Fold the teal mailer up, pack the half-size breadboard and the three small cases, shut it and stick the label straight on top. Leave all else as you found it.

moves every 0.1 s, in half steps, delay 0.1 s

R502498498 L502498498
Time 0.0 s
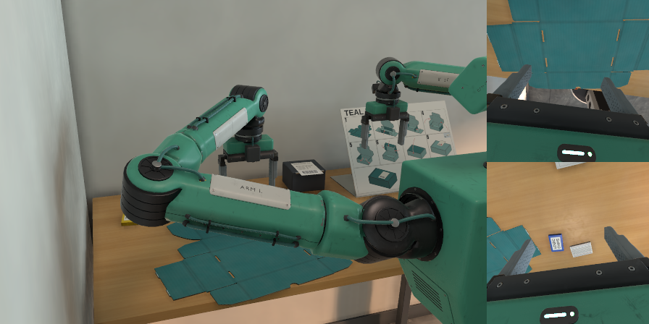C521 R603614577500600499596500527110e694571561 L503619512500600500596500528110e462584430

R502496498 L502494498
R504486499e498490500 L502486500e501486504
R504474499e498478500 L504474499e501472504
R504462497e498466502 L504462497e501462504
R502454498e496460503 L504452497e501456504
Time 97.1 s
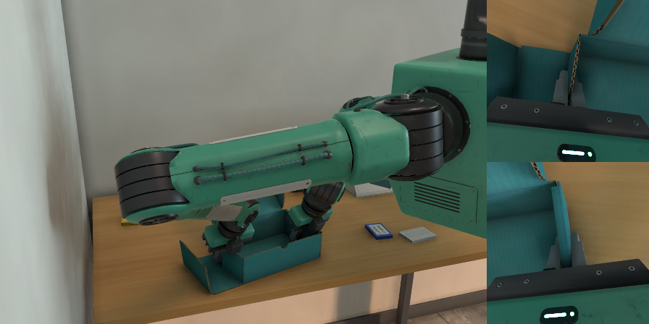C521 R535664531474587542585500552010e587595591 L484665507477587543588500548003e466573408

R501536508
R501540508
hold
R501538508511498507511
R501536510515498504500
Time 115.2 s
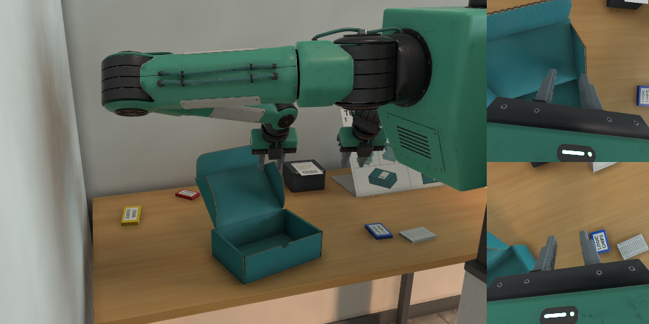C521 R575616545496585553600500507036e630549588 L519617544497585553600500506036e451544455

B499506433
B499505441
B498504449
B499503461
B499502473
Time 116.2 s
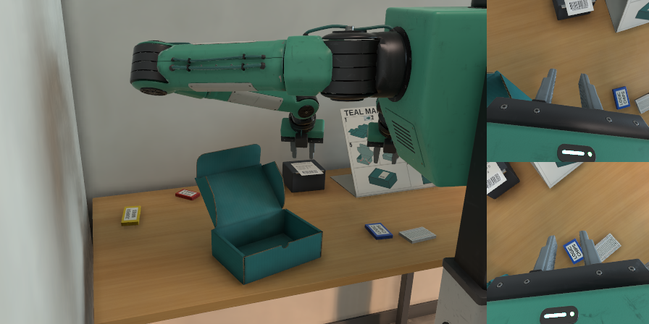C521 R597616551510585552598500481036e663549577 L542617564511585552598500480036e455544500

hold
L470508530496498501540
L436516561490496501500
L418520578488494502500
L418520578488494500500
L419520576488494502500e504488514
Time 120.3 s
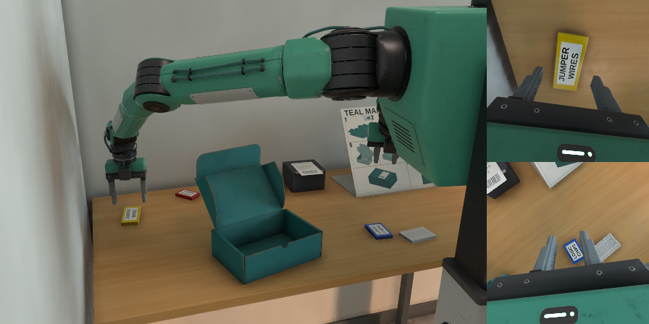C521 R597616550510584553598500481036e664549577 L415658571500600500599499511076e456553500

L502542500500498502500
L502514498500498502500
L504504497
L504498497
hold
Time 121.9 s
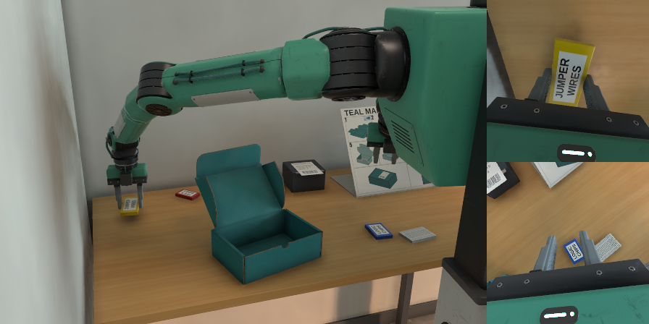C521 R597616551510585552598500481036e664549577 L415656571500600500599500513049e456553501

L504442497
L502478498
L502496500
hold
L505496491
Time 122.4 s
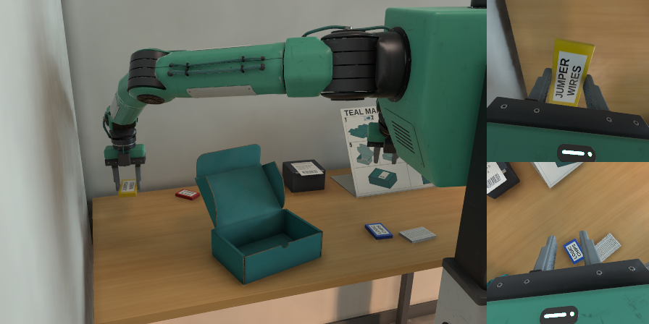C521 R597616551510585552598500481036e664549577 L415644571500600500599500513049e454547496

L522494455500498502500
L539494414500494502500
L546494393502492500500
L548494391502490498500
L548494395500490498500
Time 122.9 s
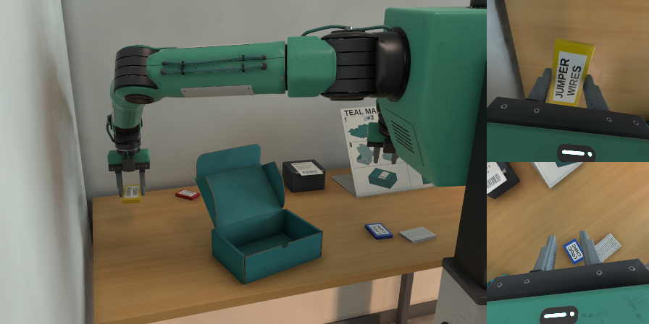C521 R597616551510585552598500481036e664549577 L421644557499600500599501517049e450544479

L550494396498492498500
L548496395500492498500
L548496393500492500500
Re500500500 L548496393500492500500e515488403
L548494393500492500500
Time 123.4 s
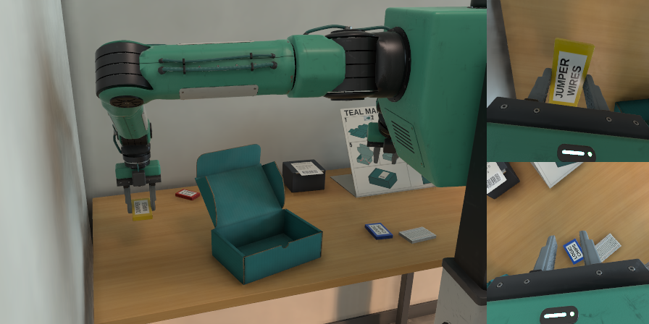C521 R597616551510585552598500481036e664549577 L433643530500600501597500525049e450539451

L548496395500490498500
L550496396498490498500
L557494401500492500500e532484421
L566494406500492500500e536484420
L577494415500492500500e535480431
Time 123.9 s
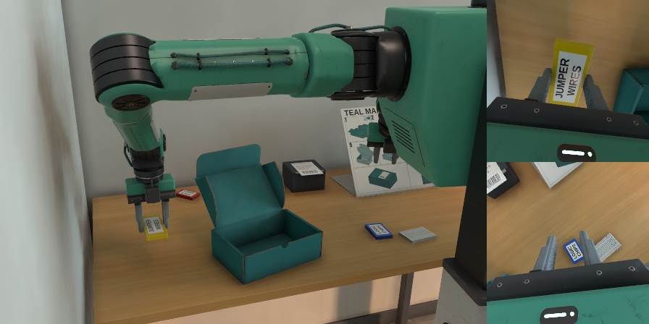C521 R597616551510585552598500481036e664549577 L446643503500600500595500532049e457534427

L586492424500492498500e534480441
L592492431500492498500e535480443
L594492435500490500500e534482451
L597492442500490500500e531484457
L601492456500492498500e523494473
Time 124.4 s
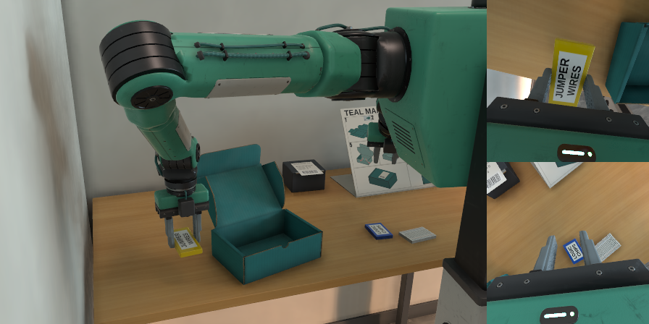C521 R597616551510585552598500481036e664549577 L467641484499600500592500539049e467529410

L599492499500492498500e496516503
L591492542500492500500e466534543
L575494577500492500500
L563496588500492500500e432534620
L557500595500492500500e429524649
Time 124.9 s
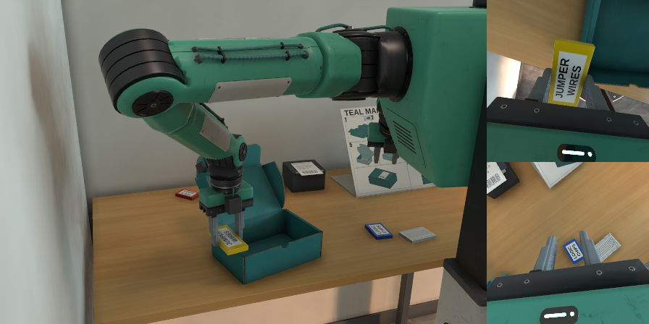C521 R597616551510585552598500481036e664549577 L491640487499600500589500546049e463533415

L559510589500492498500e443520659
L548540572500494500500e455524660
L533574548500496500500
L517598524
L507602507
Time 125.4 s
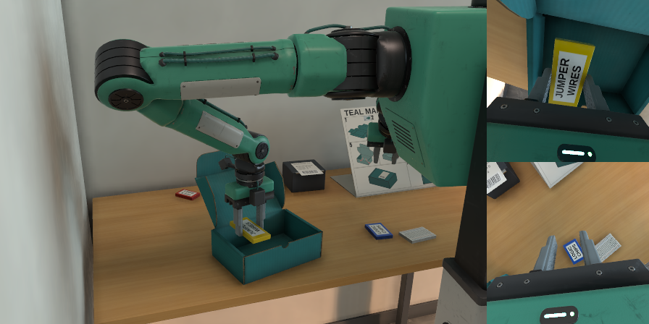C521 R597616551510585552598500481036e664549577 L503649508499600500586501552049e449540454

L502576498e502532558
L501540496
L501516496
L502506500502500500515
hold
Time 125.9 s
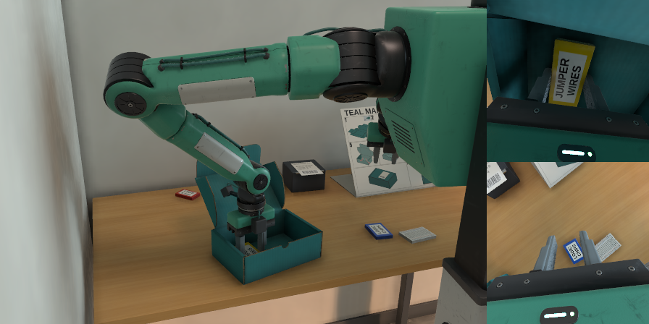C521 R597616551510585552598500481036e664549577 L504666509500600500586500552049e449547469

hold
hold
hold
hold
L502452498
L502406498500498500507
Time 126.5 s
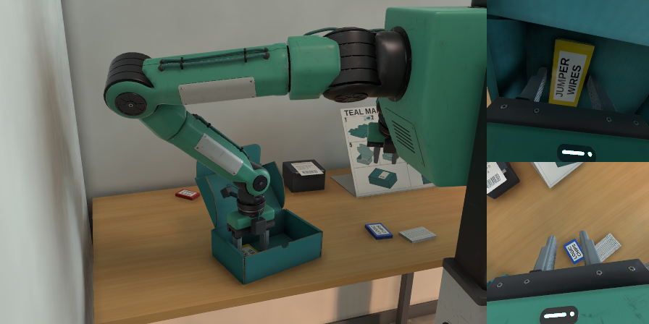C521 R597616551510585552598500481036e664549577 L504666509500600500586500552064e449547469

L500384498
L496384499500496500500
L486386502500492502500
L476388505498492502500e514476411
L470392504498492500500e521484414
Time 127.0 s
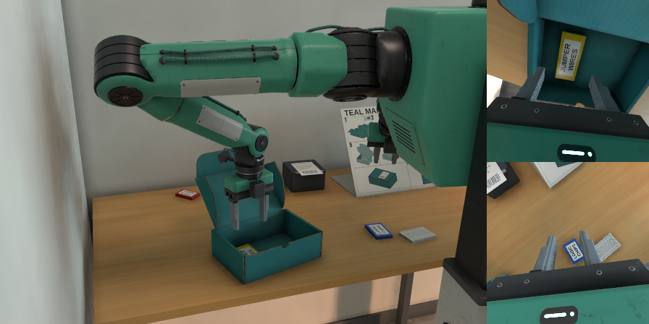C521 R597616551510585552598500481036e664549577 L502639509500600501584500555071e450537448

L467392507500490500500e522488422
L461396513500490500500e518494441
L457404526500490500500e512502470
L450426551498490500500e496514515
L446452576498490500500
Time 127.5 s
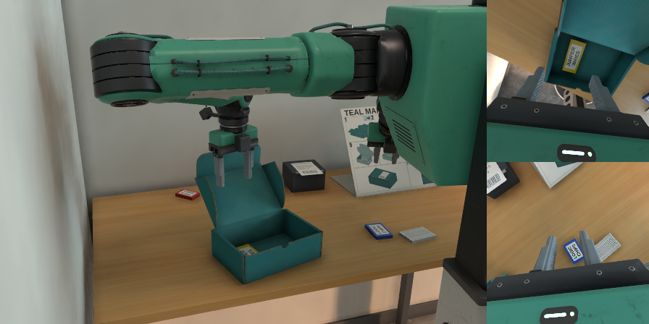C521 R597616550510584553598500481036e664549577 L493612513500600500579500562071e455534430

L446476594500490500500
L449490600500490502500
L451496600500490502500
L451500600500490502500
L453510599502490502500
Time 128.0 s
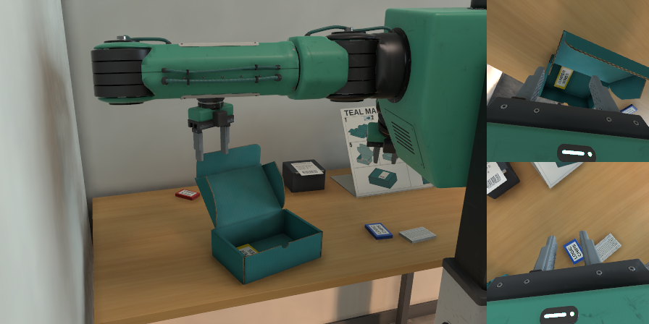C521 R597616551510585552598500481036e664549577 L478606536500600499573500569071e450537448

L457524599502490502500
L465540596502490500500
L470554591500492500500e501514595
L473562586500492502500e507512596
L473564586502490502500
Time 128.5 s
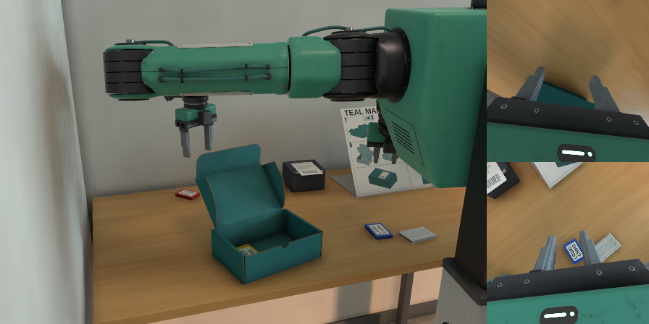C521 R597616551510585552598500481036e664549577 L468614562501600499566500575071e449541472

L475568586502490502500
L475568584502490502500
L475568584502490502500
L473568586502490502500
L473568586500490502500
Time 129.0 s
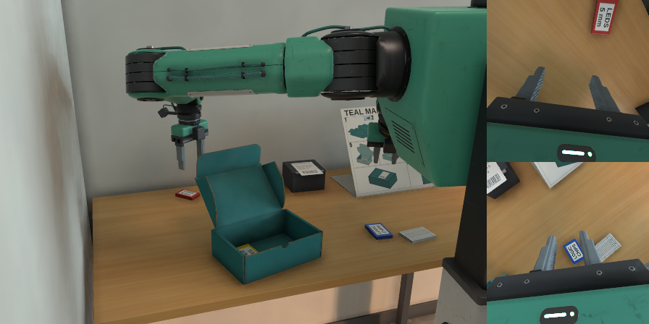C521 R597616551510585552598500481036e664549577 L460632585501600500560500580071e454547496

L475568584500490502500e554542602
L475568586502490502500e565546606
L475562580502492502500
L485538551
L496512517502498502500
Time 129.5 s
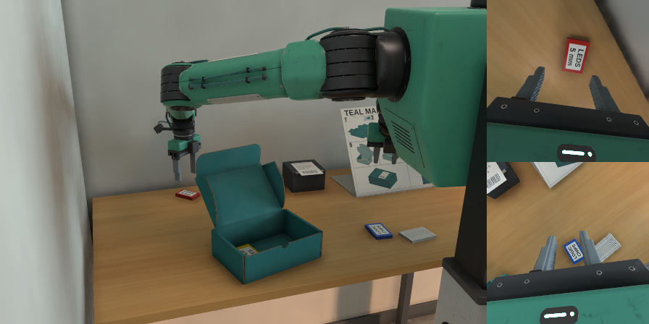C521 R597616551510585552598500481036e663549577 L453650607501600499552500585071e468559522

hold
hold
hold
hold
L502500500
